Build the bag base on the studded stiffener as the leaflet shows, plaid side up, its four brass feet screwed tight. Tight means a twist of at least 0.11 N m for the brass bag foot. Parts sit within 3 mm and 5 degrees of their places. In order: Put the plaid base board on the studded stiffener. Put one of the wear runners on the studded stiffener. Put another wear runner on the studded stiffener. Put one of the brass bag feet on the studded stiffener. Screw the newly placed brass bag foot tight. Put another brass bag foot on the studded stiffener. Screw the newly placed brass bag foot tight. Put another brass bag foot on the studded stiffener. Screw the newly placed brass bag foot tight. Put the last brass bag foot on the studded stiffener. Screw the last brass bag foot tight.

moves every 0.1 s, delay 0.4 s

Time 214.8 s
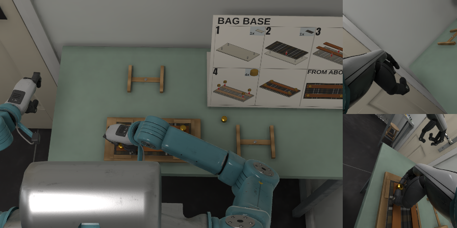C567 R458820362500600500411500545007t517530606i518560608m507544573e546781323 L401796393509591541481542411019t517477606i517430608m506457574e337749304

Rt500505498m500500497
Rm500500497
hold
Rm500500497
hold
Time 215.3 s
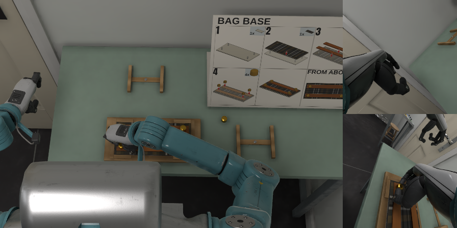C567 R458820362500600500411500545005t518532606i518560608m507544569e546781323 L401796393509591541481542411019t517477606i517430608m506457574e337749304

hold
Rm500501498
hold
hold
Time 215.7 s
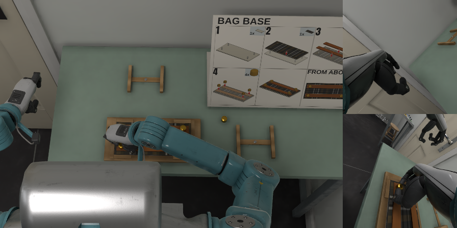C567 R458820362500600500411500545005t518532606i518560608m507544565e546781323 L401796393509591541481542411019t517477606i517430608m506457574e337749304

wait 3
Rt501504498i501497498m500500501
Rt500498500i500504500m500500502
Rt499498500i501505500m500500503
Rt495498500i504503500m500500503
Rt491500500i508499500
Rt490502500i510496500m500500502
Rt493503500i507496500
Rt498505499i501494499m500500502
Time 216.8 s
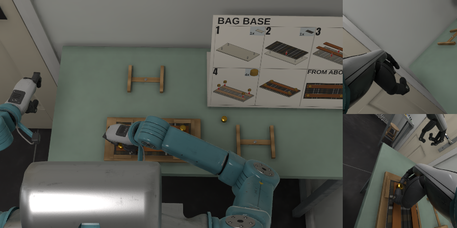C567 R458820362500600500411500545008t518531606i518563608m507545564e546781323 L401796393509591541481542411019t517477606i517430608m506457574e337749304

Rt503508499i496492498
Rt506509498i495491497
Rt507506498
Ri496494497
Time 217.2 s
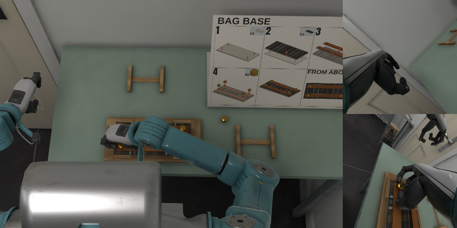C567 R458820362500600500411500545006t507532606i529561608m507545567e546781323 L401796393509591541481542411019t517477606i517430608m506457574e337749304

Rt507505497i495494496
Rt507506497i495494496
Rt507506497i495494496m500500501
Rt507507496i495494496
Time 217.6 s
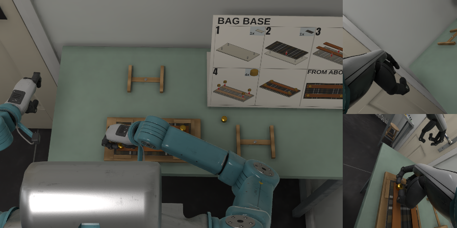C567 R458819362500600500411500545000t509536607i528557608m507545568e546781323 L401796393509591541481542411019t517477606i517430608m506457574e337749304

Rt507507496
R500501500t506507496i498492496
hold
Rt502499499i499501499
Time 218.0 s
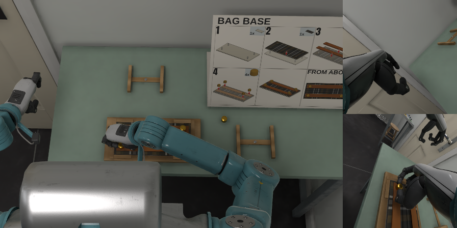C567 R458820362500600500411500545003t513534607i524559609m507545569e546781323 L401796393509591541481542411019t517477606i517430608m506457574e337749304

Rt502498499i499504499
Rt501497500i499505500
Rt498498500i502503500
Rt492500500i507500500
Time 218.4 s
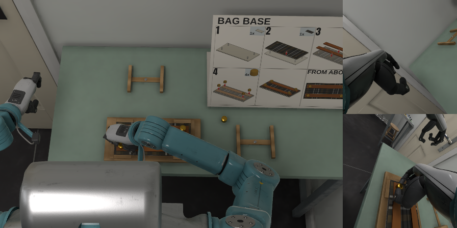C567 R458820362500600500411500545004t518533607i519560608m507545569e546781323 L401796393509591541481542411019t517477606i517430608m506457574e337749304

Rt488502500i510497500
Rt489502500i509496500
Rt495504500i504495500
Rt502507499i499492498
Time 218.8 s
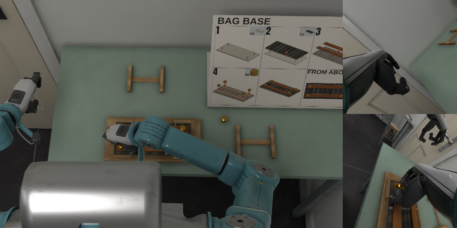C567 R458820362500600500411500545009t519530606i518565608m507545569e546782323 L401796393509591541481542411019t517477606i517430608m506457574e337749304

Rt506510498i495490497
Rt507507498i495492497
hold
Rt506505497
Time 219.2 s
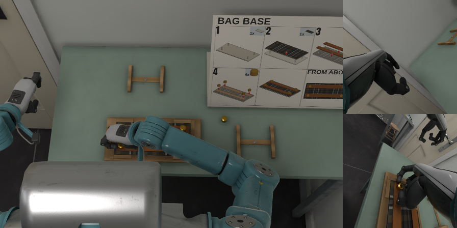C567 R458820362500600500411500545005t506532606i529561608m507545569e546782323 L401796393509591541481542411019t517477606i517430608m506457574e337749304

Rt506506496i495494496
Rt507506496
Rt508506496i495494496
Ri496494496
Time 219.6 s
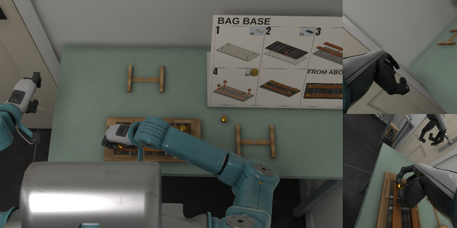C567 R458820362500600500411500545001t510535607i527557608m507545569e546781323 L401796393509591541481542411019t517477606i517430608m506457574e337749304

Rt507507496
hold
Rt503499500i498500500
Rt502498500i498503500
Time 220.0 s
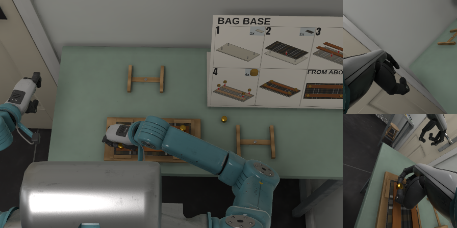C567 R458820362500600500411500545002t513534607i523559608m507545569e546781323 L401796393509591541481542411019t517477606i517430608m506457574e337749304

Rt502497499i499504499
Rt500498499i501503499
Rt495499500i505501500
Rt490501500i509498500
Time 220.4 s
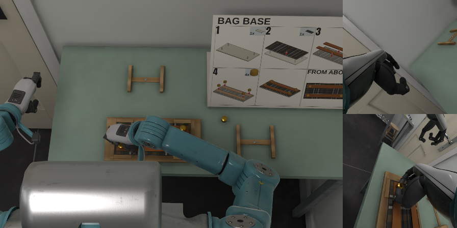C567 R459820362500600500411500545004t518533607i519561608m507545569e546781323 L401796393509591541481542411019t517477606i517430608m506457574e337749304

Rt488502500i510496500
Rt492503500i506495500
Rt499505499i501494499
Rt504509498i496492497
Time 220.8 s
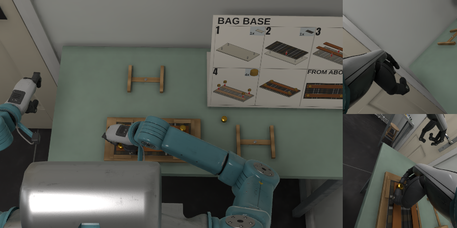C567 R458820362500600500411500545009t518530606i519565608m507545569e546782323 L401796393509591541481542411019t517477606i517430608m506457574e337749304

Rt506509498i495491497
Rt506506499
Ri496494497
Rt507505497i495494496
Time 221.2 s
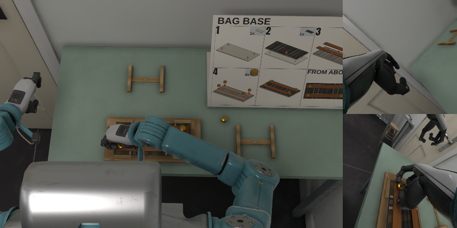C567 R458820362500600500411500545003t507533606i529559608m507545569e546782323 L401796393509591541481542411019t517477606i517430608m506457574e337749304

Rt507506497i494494496
Rt508506496
Rt508507496i496493496
Ri497493495
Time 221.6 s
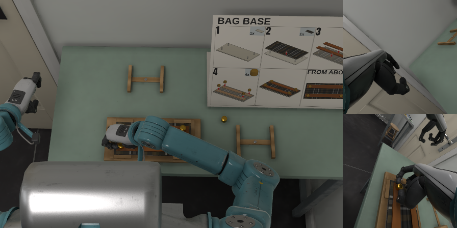C567 R458819362500600500411500545001t509535607i527557609m507545569e546781323 L401796393509591541481542411019t517477606i517430608m506457574e337749304

Rt506508496
Ri499492496
Rt502499499i499501499
Rt501497499i499504499
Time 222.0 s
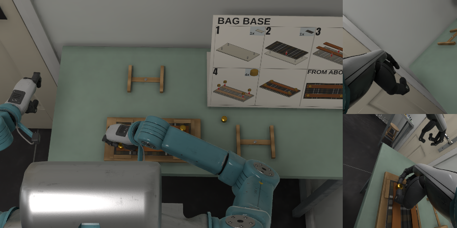C567 R458820362500600500411500545004t515533607i522560609m507545569e546781323 L401796393509591541481542411019t517477606i517430608m506457574e337749304

Ri499505500
Rt497498500i503503500
Rt491500500i507500500
Rt488502500i511497500
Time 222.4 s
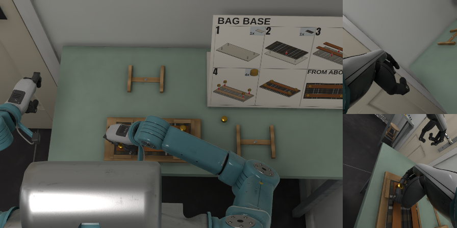C567 R458820362500600500411500545005t519533607i518560608m507545569e546781323 L401796393509591541481542411019t517477606i517430608m506457574e337749304

Rt490503500i508495500
Rt496505500i503494499
Rt502507499i497492498
Rt506509498i495491497
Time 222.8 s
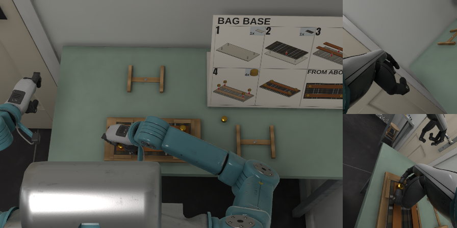C567 R458820362500600500411500545010t516530606i521565608m507545569e546782323 L401796393509591541481542411019t517477606i517430608m506457574e337749304

Rt507506498
Ri496494497
Rt507505498
Rt507506497i495494496
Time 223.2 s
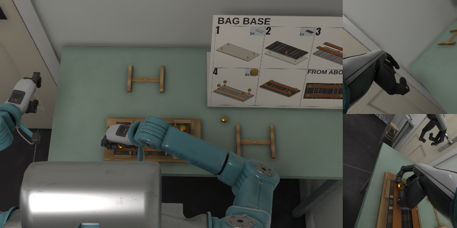C567 R458820362500600500411500545001t507535606i528558607m507545569e546782323 L401796393509591541481542411019t517477606i517430608m506457574e337749304

Rt507506496i495494496
Rt507507496i495494496
Rt507507496i496493496
Rt506507496
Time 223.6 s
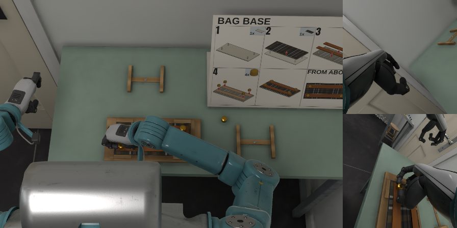C567 R458820362500600500411500545001t510535607i526558608m507545569e546781323 L401796393509591541481542411019t517477606i517430608m506457574e337749304

Rt505508496
Rt502499499i499500499
Rt502498499i499503500
Rt502497499i499504500
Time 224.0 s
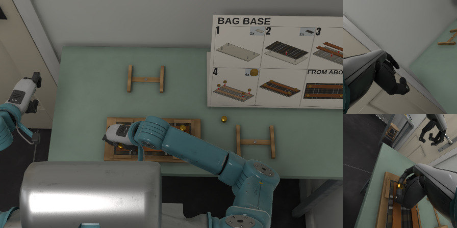C567 R458820362500600500411500545004t515533607i520560608m507545569e546781323 L401796393509591541481542411019t517477606i517430608m506457574e337749304

Rt499498500i501503500
Rt493500500i506501500
Rt489501500i510498500
Rt489502500i510496500
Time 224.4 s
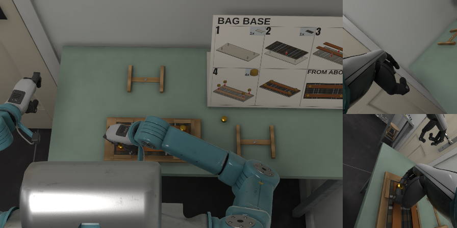C567 R458820362500600500411500545006t518532606i518562608m507545569e546782323 L401796393509591541481542411019t517477606i517430608m506457574e337749304

Rt494503500i505495499
Rt500506499i499493498
Rt505509498i495491497
Rt506509498i495491497
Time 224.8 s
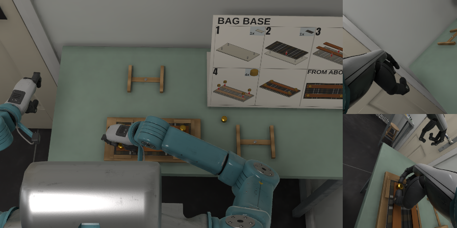C567 R458820362500600500411500545009t513530606i524564608m507545569e546782323 L401796393509591541481542411019t517477606i517430608m506457574e337749304

Rt506506498i496494497
Rt507506498
Ri495494496
Rt507506497i495494496
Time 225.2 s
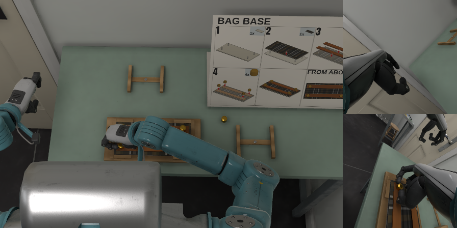C567 R458820362500600500411500545001t508535606i527557607m507545569e546782323 L401796393509591541481542411019t517477606i517430608m506457574e337749304

Rt507506496i495494496
Rt508507496i496493496
Rt507507496
Rt506508496i499492496
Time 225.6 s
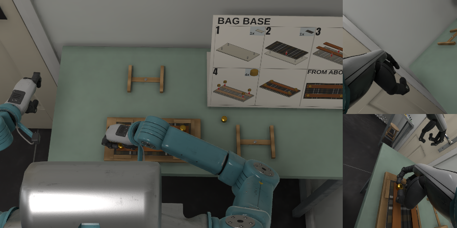C567 R458820362500600500411500545002t511534607i526558608m507545569e546781323 L401796393509591541481542411019t517477606i517430608m506457574e337749304

hold
Rt501499499i499502499
Rt501497499i499505500
Rt499497499
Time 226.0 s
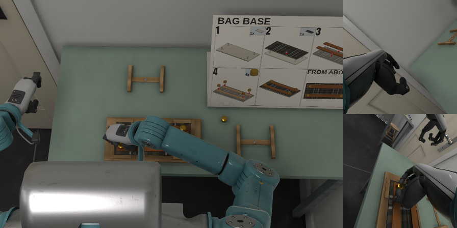C567 R458820362500600500411500545004t517533607i519560609m507545569e546781323 L401796393509591541481542411019t517477606i517430608m506457574e337749304

Rt495499500i504502500
Rt490501500i509499499
Rt488502500i511496499
Rt491503500i507495500
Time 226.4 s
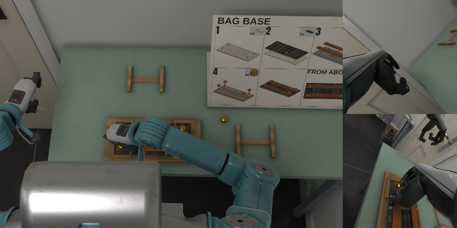C567 R459820362500600500411500545007t519531606i518562608m507545569e546782323 L401796393509591541481542411019t517477606i517430608m506457574e337749304

Rt498505500i502494500
Rt504508499i497492498
Rt506510498i494491497
Rt506506498
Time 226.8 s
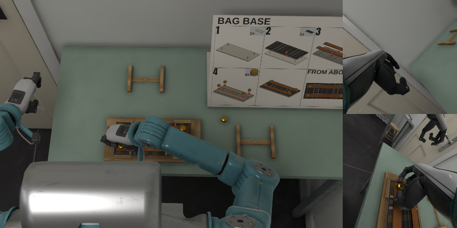C567 R458820362500600500411500545008t510531606i526563607m507545569e546782323 L401796393509591541481542411019t517477606i517430608m506457574e337749304

Rt507505498
Rt507505497i496494496
Rt507506497i496494496
Rt507506496i496494496
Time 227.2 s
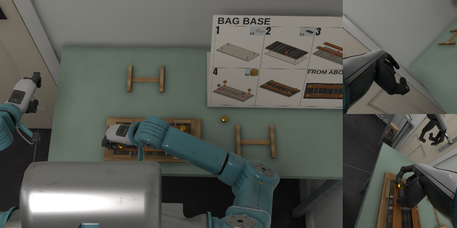C567 R458820362500600500411500545000t508536606i527557608m507545569e546781323 L401796393509591541481542411019t517477606i517430608m506457574e337749304

Rt507507496i496493496
Rt506507496i496493496
Rt506508496
hold
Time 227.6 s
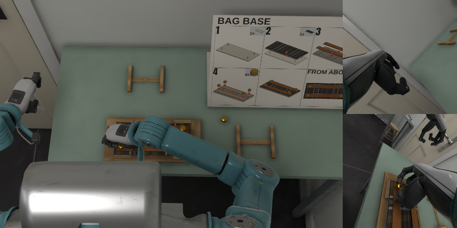C567 R458820362500600500411500545003t512534607i524559609m507545569e546781323 L401796393509591541481542411019t517477606i517430608m506457574e337749304

Rt502499499i500501499
Rt502498499i500504499
Rt501497499i500505499
Rt497498500i502503500
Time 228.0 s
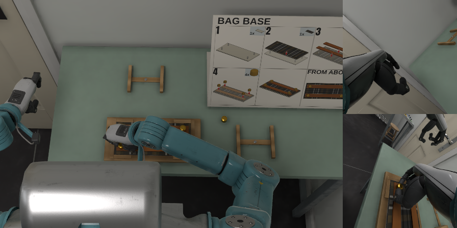C567 R458820362500600500411500545004t517533607i518560609m507545569e546782323 L401796393509591541481542411019t517477606i517430608m506457574e337749304

Rt492500500i507500500
Rt488502500i510497500
Rt489503500i509496500
Rt495504500i504495500
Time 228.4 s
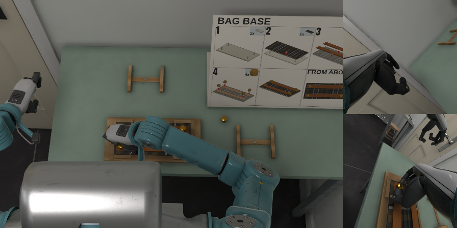C567 R458820362500600500411500545008t520531606i518564607m507545569e546782323 L401796393509591541481542411019t517477606i517430608m506457574e337749304

Rt502507499i498493499
Rt506509498i495490497
Rt507507498i495492497
hold
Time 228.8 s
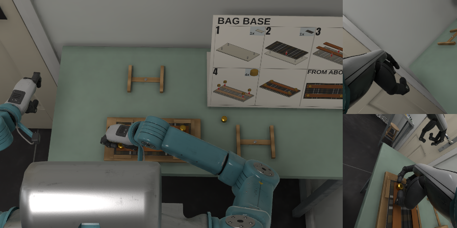C567 R458820362500600500411500545007t508531606i528562608m507545569e546782323 L401796393509591541481542411019t517477606i517430608m506457574e337749304

Rt506505497i495494496
Rt507506497
Rt507506497i495494496
Rt507506496i495494496
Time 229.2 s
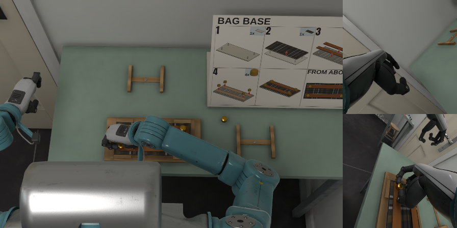C567 R458820362500600500411500545000t509536607i528557608m507545569e546781323 L401796393509591541481542411019t517477606i517430608m506457574e337749304

Rt507507496
Rt507507496i497492496
Rt506507496i499492496
Rt502499499i499500499
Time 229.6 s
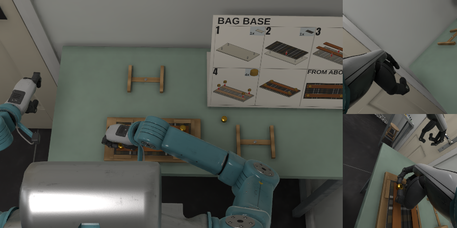C567 R458820362500600500411500545003t512534607i524559608m507545569e546781323 L401796393509591541481542411019t517477606i517430608m506457574e337749304

Rt501498499i500502499
Rt501497499i500504499
Rt499498500
Rt495499500i505502500
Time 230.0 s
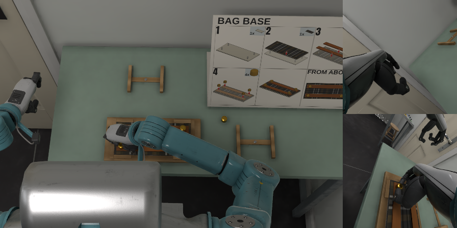C567 R458820362500600500411500545004t518533607i518560608m507545569e546781323 L401796393509591541481542411019t517477606i517430608m506457574e337749304

Rt489501500i509499500
Rt488503500i510496500
Rt492503500i506495500
Rt499506499i501493499
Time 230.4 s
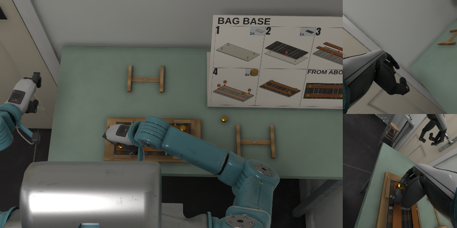C567 R458820362500600500411500545009t519530606i518564607m507545569e546782323 L401796393509591541481542411019t517477606i517430608m506457574e337749304

Rt504508499i496491498
Rt507509498i495491497
Rt506506498i495494497
Rt507505498
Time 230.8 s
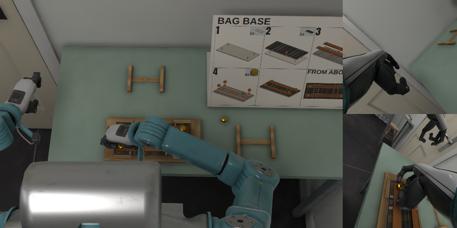C567 R458820362500600500411500545006t507532606i529561608m507545569e546782323 L401796393509591541481542411019t517477606i517430608m506457574e337749304

Rt507505497
Rt507506497i496494496
Rt507507496i495494496
Rt507507496
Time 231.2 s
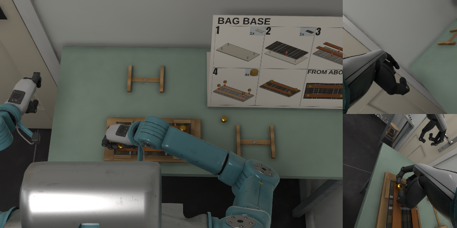C567 R458820362500600500411500545000t508536607i527557608m507545569e546781323 L401796393509591541481542411019t517477606i517430608m506457574e337749304

R500501500t507507496i497493496
hold
Rt504508496
Rt502499499i499501499
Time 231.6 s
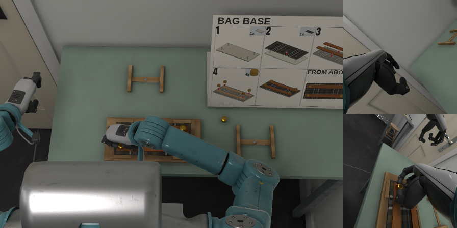C567 R458820362500600500411500545003t513534607i523560609m507545569e546781323 L401796393509591541481542411019t517477606i517430608m506457574e337749304

Rt502497499i499504499
Rt501497500i499504500
Rt497498500i503503500
Rt491500500i507500500
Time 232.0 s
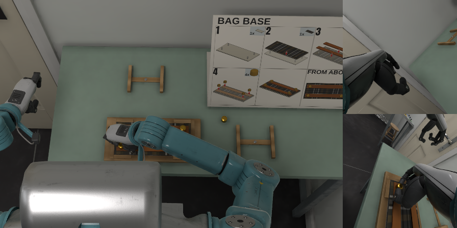C567 R458820362500600500411500545004t518533607i519560608m507545569e546781323 L401796393509591541481542411019t517477606i517430608m506457574e337749304

Rt488502500i510497500
Rt490503500i508495500
Rt496505500i503494500
Rt503508499i498492498
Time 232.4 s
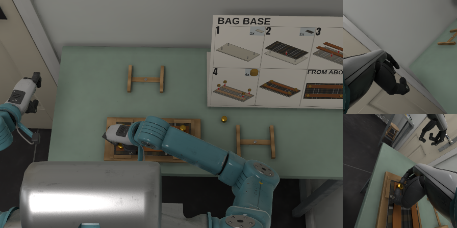C567 R458820362500600500411500545009t518530606i519564608m507545569e546782323 L401796393509591541481542411019t517477606i517430608m506457574e337749304

Rt506510498i495491497
Rt507506498i495493497
hold
Rt507505497i495494496
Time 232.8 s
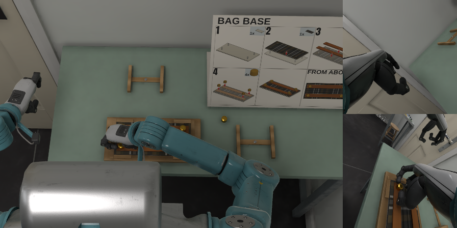C567 R458820362500600500411500545004t506533606i529560608m507545569e546782323 L401796393509591541481542411019t517477606i517430608m506457574e337749304

Rt507506497
Rt507506496i495494496
Rt507507496
Rt507507496i496493496
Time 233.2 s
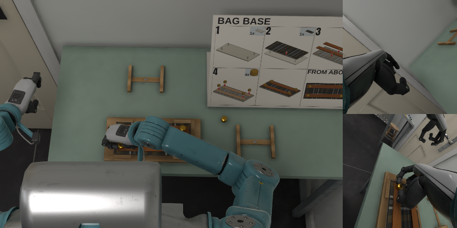C567 R458820362500600500411500545001t509535607i527558608m507545569e546781323 L401796393509591541481542411019t517477606i517430608m506457574e337749304

hold
Rt506508496
Rt502499499i499500499
Rt502498499i499503499
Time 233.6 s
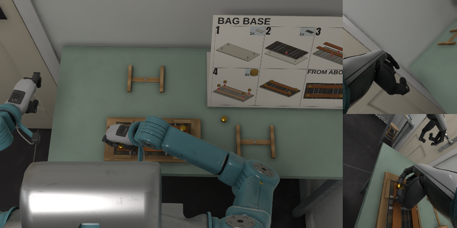C567 R458820362500600500411500545003t514534607i522560609m507545569e546781323 L401796393509591541481542411019t517477606i517430608m506457574e337749304

Rt501497499i499505499
Rt498498500i501503500
Rt493500500i506501500
Rt489502500i510498500
